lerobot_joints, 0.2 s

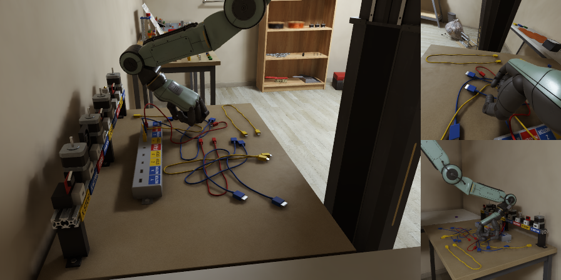R joints 33 28 43 -9 -112 -164, 380 -277 23, -22 -24 -95, -73 68 0, 11, tips 22 35 129, 23 78 131, 8 52 90, -13 48 80. Torso joints 800. Base. Camera 678 674 434, -32 -84 -43, -93 36 -1
{"j1.pos": 32.8, "j2.pos": 28.5, "j3.pos": 43.5, "j4.pos": -9.3, "j5.pos": -111.8, "j6.pos": -163.6, "grip.pos": 10, "thumb_x.pos": 22.1, "thumb_y.pos": 34.8, "thumb_z.pos": 128.5, "index_x.pos": 23.2, "index_y.pos": 77.9, "index_z.pos": 130.6, "middle_x.pos": 7.7, "middle_y.pos": 52.3, "middle_z.pos": 89.8, "ring_x.pos": -13.3, "ring_y.pos": 48.2, "ring_z.pos": 79.6, "t1.pos": 799.6, "forward.pos": 0.0, "left.pos": 0.0, "turn_left.pos": 0.0}

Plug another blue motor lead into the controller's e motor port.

{"j1.pos": 35.2, "j2.pos": 28.4, "j3.pos": 42.9, "j4.pos": -10.2, "j5.pos": -110.8, "j6.pos": -165.7, "grip.pos": 10, "thumb_x.pos": 22.1, "thumb_y.pos": 35.1, "thumb_z.pos": 128.5, "index_x.pos": 23.1, "index_y.pos": 77.5, "index_z.pos": 130.5, "middle_x.pos": 7.6, "middle_y.pos": 52.1, "middle_z.pos": 89.6, "ring_x.pos": -13.3, "ring_y.pos": 48.2, "ring_z.pos": 79.7, "t1.pos": 799.6, "forward.pos": 0.0, "left.pos": 0.0, "turn_left.pos": 0.0}
